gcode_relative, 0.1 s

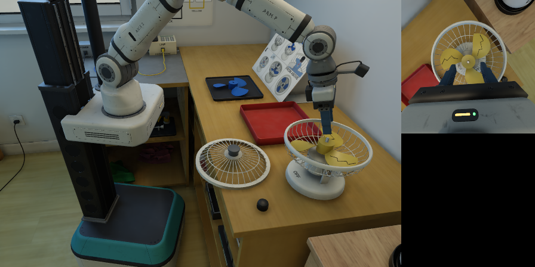R 730 -197 208, 32 -9 -94, -28 -96 0, 58. Base. Camera 464 -886 630, -10 81 -58, 99 13 2

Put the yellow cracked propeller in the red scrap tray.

G91 G1 X1.4 Y-0.3 Z-2.1
